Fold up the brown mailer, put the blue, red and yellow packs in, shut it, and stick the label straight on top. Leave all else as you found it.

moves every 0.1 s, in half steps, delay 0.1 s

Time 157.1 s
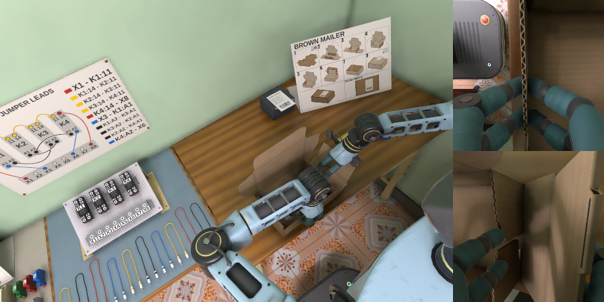C552 R554706374457590494574539554051t519466631i519533631m481534631r481468631e652645366 L527709337498600503448496586000t519504630i519491630m481492630r481505630e464653294

R525474490456484571500i500503500m500511499r500494500
R521470492455484576500r500498500
R515468489455486576500m500497500
R508466486456486574500i500497500m500493501
R502468483458486573500i500496500
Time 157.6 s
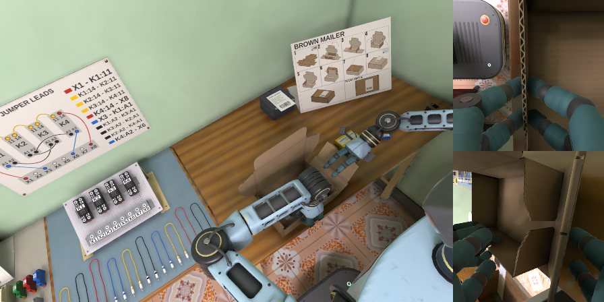C552 R558700371424554464538582542073t519457631i519546631m481550630r481457631e663645357 L528709337497600503448496586000t519504630i519491630m481492630r481505630e464653294

R493470480460486567500i500495500
R488476481464488562500i500494500
R484486482468490552500i500494500
R484494485475492542500m500498500 Lt500480488i500527483r500474482
R487500488484494526500i500495500
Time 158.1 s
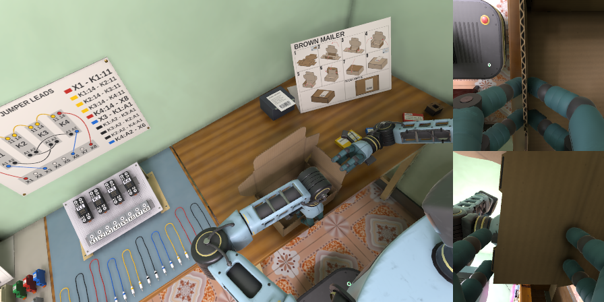C552 R557693368414502449491598517071t519457631i519544631m481545631r481457631e659655358 L528709337497600503448496586000t519504630i519491630m481492630r481505630e464653294

Ri500499500m500497500
Ri500502500
R498498496499498501500
Rm500497500
hold
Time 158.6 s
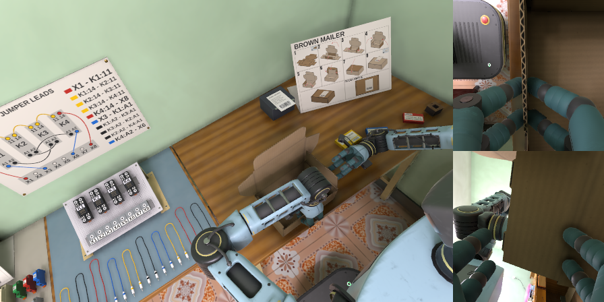C552 R555693367416488447480597510068t519457631i519542631m481544631r481457631e655660358 L528709337497600503448496586000t519503630i519491630m481492630r481505630e464653294

R497500497501500499500t500505500i500495500m500494500r500505500
R493510499508504486500 L499510499499500499500
R484522499517508470500t500505500i500495500r500505500
R479530494528510452500t500505500i500495500m500495500r500505500
R475530488536512440500t500505500i500495500m500495500r500505500 L499508499497500497500
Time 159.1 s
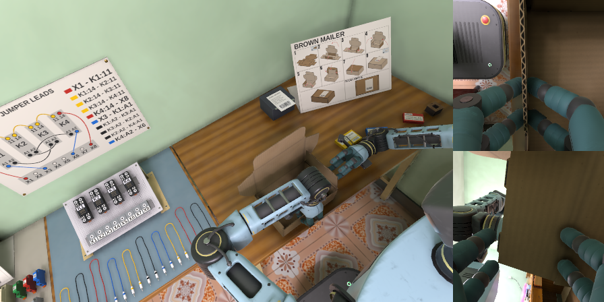C552 R554694367415496448487598514060t519462631i519538631m481538631r481461631e656659358 L527709337498600503449496586000t519503630i519491630m481492630r481505630e464653294

R475524485540514433500t500505500i500495500m500495500r500505500
R477518487544516432500t500505500i500495500m500495500r500505500 L497508500
R480516490542516433500t500505500i500495500m500495500r500505500e499448516
R481516491541516437500t500505500i500495500m500495500
R481518494538514440500t500505500i500495500m500495500r500505500
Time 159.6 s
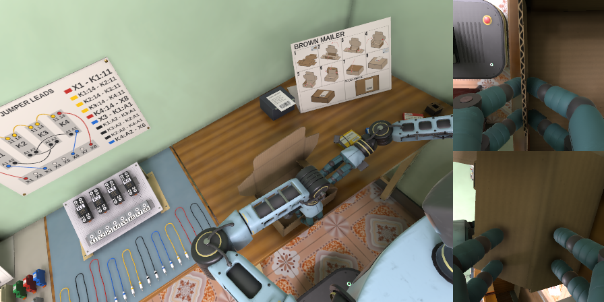C552 R550701364421549462534585540047t519469631i519532631m481532631r481464631e659648359 L527709337499600502449498586000t519503630i519491630m481492630r481505630e464653294

R483520495537514442500t500505500i500495500m500495500r500505500
R484528496536514440500t500505500i500495500m500501500r500505500
R486534498536516440500t500505500i500501500r500499500
R486540501537516442500t500505500r500499500
R489542500536514443500t500503499i500493499m500493499r500507499
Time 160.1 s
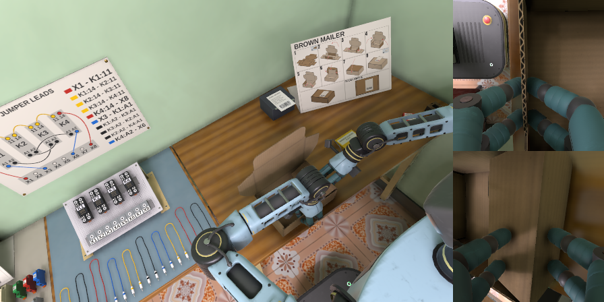C552 R547707364448585487568550553034t519476631i519526631m481528631r481467631e650644367 L527709337499600502449498586000t519503630i519491630m481492630r481505630e464653294

R494542503530512449500t500505498i500490498m500490498r500510498
R499536501525510458500i500490498e411504529
R503524503517508472500t500506499i500492498m500493499r500508499
R503514503511504483500t500506499i500493498m500494499r500506499 L499508499
R506508503t500507499i500492498m500493499r500507499
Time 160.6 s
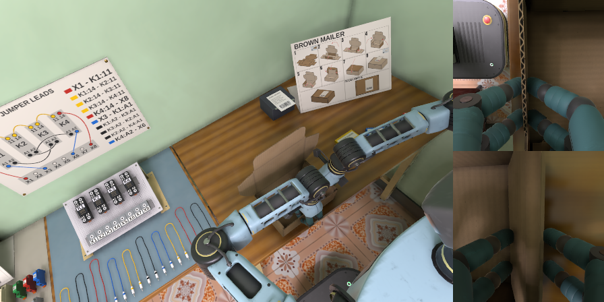C552 R546714365479597510583513553024t519480630i519520630m481521629r481476629e631645375 L527709337499600502449498586000t519503630i519491630m481492630r481505630e464653294

R506506503t500507498i500491498m500492498r500507498
R509506502t500509498i500491498m500491498r500508498
R510506504i500490498m500491498r500509498
R510506504t500510497i500490497m500491497r500510497
R510506504t500511497i500490497m500491497r500511497
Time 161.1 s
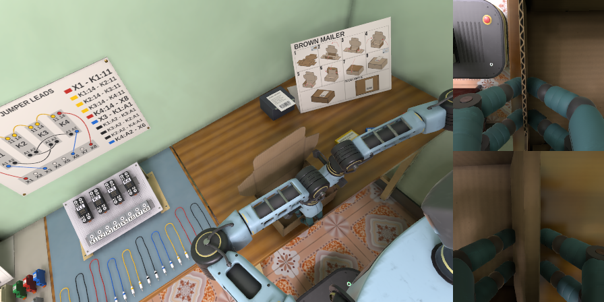C552 R547714365481598512584509554019t519482630i519516629m481517629r481479629e630645375 L527709337499600502449498586000t519503630i519491630m481492630r481505630e464653294

R510506504t500513496i500489496m500490497r500513496
R512506505i500488495m500489496r500515495
Rt500514495i500487495m500489496r500516494
R509508505t500515494i500486494m500488495r500518493
R507510504504504490500t500516494i500486494m500487495r500519493
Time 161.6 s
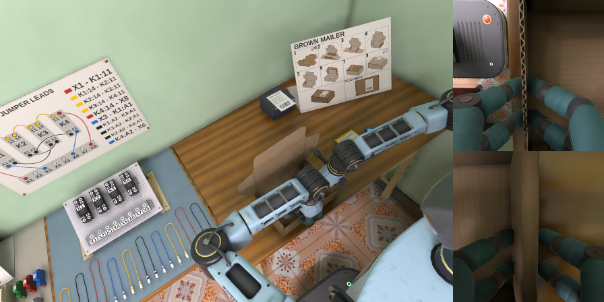C552 R548714366481597512584510554018t519481630i519515629m481516629r481479629e631645375 L527709337499600502449498586000t519503630i519491630m481492630r481505630e464653294

R506514503506504484500t500517493i500485493m500486494r500520492
R506516503509506481500i500483493m500485494r500521492
R506518503509506481500i500482492m500483493r500522491
R507522504509506481500t500517494i500478489m500479490
R507524504508504480500t500518494i500476488m500477489r500522491
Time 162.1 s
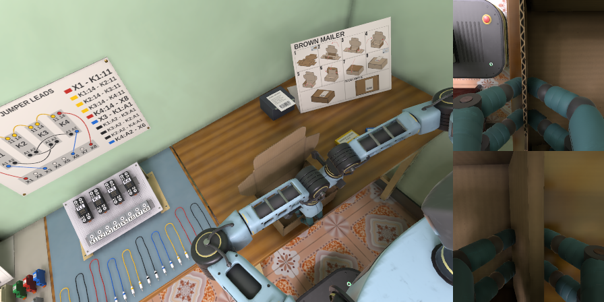C552 R547715365488598517585501552017t519482629i519516630m481516630r481480629e626645376 L527709337499600502449498586000t519503630i519491630m481492630r481505630e465653294

R509526505506504481500t500518494i500475487m500476488r500523491
R509528505505504483500
R509528505504504487500
hold
hold
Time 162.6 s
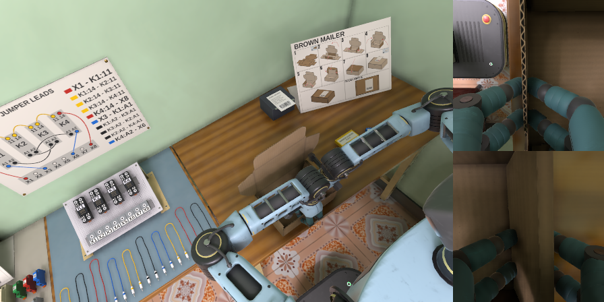C552 R547715365497597522586491550017t519484628i519517630m481517630r481482627e620645376 L527709337499600502449497586000t519504630i519491630m481492630r481505630e465653294

hold
hold
hold
hold
Rt500509496i500481490m500482490r500510496
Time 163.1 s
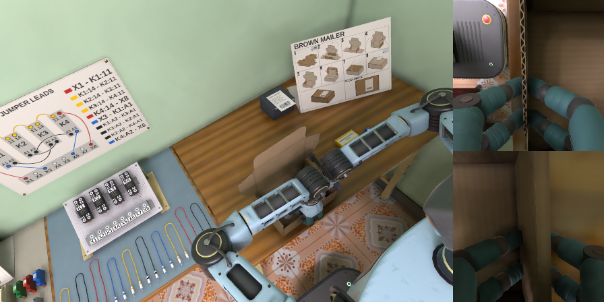C552 R548716366499597523586489550004t519491626i519511627m481511628r481492625e619645376 L527709337499600502449498586000t519503630i519491630m481492630r481505630e465653294

hold
R503514500496500502500
R501510499491498510500
R504506498485496519500
R504500498480494525500
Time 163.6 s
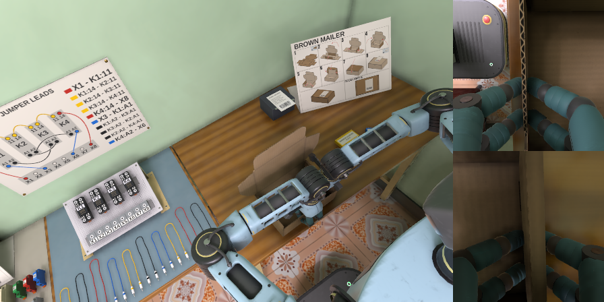C552 R548716366497597522586491550004t519491626i519510627m481511627r481491625e620646376 L527709337499600502449498586000t519503630i519491630m481492630r481505630e464653294

R506496500479492529500
R504492498480494528500m500483492r500512494
R504492498484494523500
R503492497489496517500t500511495i500483492r500514493
R501492499492498512500
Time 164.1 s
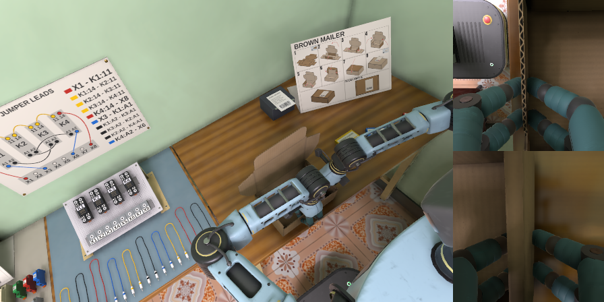C552 R549715366478597509583514554004t519489627i519509627m481510627r481489627e634646374 L527709337499600502449498586000t519503630i519491630m481492630r481504630e464653294

R500494497
R500496497497500503500t500512494i500485492m500485492r500516491
hold
R500498497501500496500
R498500496504502490500
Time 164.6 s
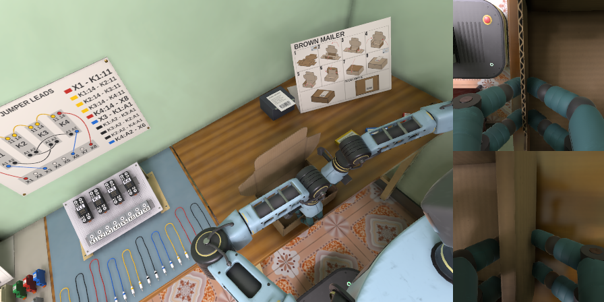C552 R549715366472596506582521554004t519489628i519509627m481510627r481489627e638646373 L527709337499600502449498586000t519503630i519491630m481492630r481504630e464653294

R497502494509504484500
R496504496511504483500
R496506496512504481500
R496506496510504480500
R497508494510504480500
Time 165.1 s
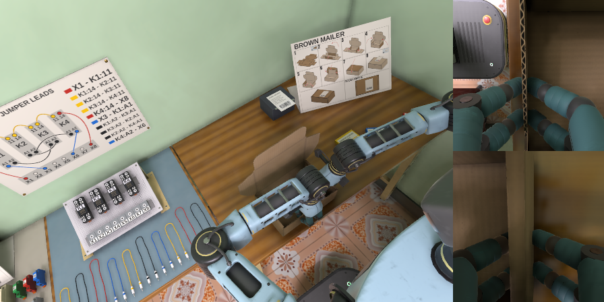C552 R549716366482598512584509553004t519489627i519509627m481510627r481490626e631646374 L527709337499600502449498586000t519503630i519491630m481492630r481504630e464653294

R497510494509504484500
R498510496507502490500
hold
hold
hold
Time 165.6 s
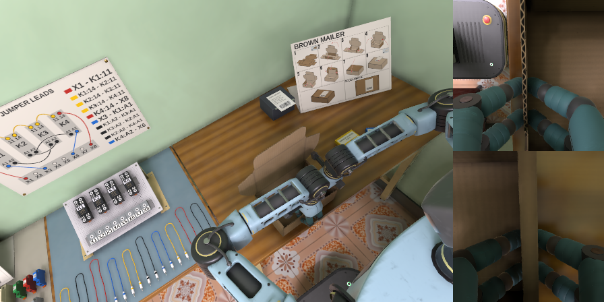C552 R548716366492598518586497552004t519490627i519510627m481511627r481491626e625646376 L527709337499600502449498586000t519503630i519491630m481492630r481505630e464653294

R500512497501502496500
R500516497503502494500
R498518496504502493500
R500520497503502494500t500510496i500482491m500482491r500511495
R500522497501502493500
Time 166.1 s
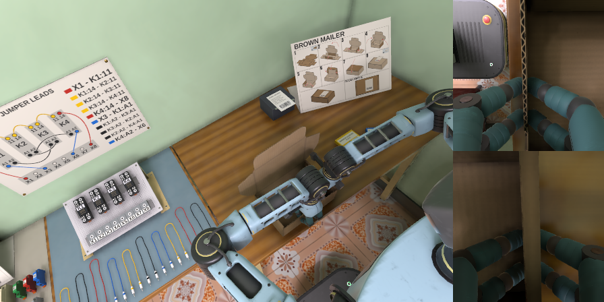C552 R548716366494598520586495551004t519491626i519510627m481511627r481491625e623646376 L527709337499600502449498586000t519503630i519491630m481492630r481505630e464653294

R500522497
hold
R500522497
hold
hold
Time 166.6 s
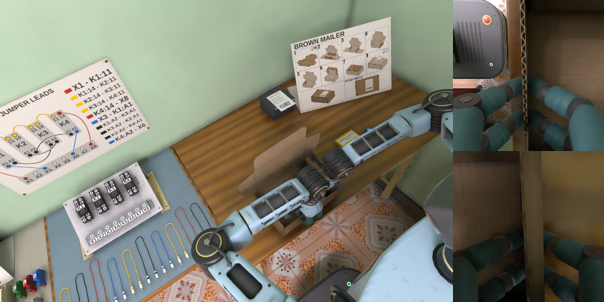C552 R548716366497598521586492550004t519491626i519510627m481511627r481491625e621646376 L527709337499600502449498586000t519504630i519491630m481492630r481505630e464653294

R501514499496498502500t500505498i500490496m500491496r500505498 L498502496
R500506500495498506500t500499500i500499500m500499500r500499500 L497498497501500501500
R495496506493496510500t500498500i500502500m500502500r500498500 L492496503
R485482513492496512500t500496500i500504500m500504500r500496500 L482496514
R469456528492496512500t500488502i500512502m500512502r500488503e503476503 L466496528
R452432543493498510500t500473504i500523503m500523503r500474505 L449496543500500500500
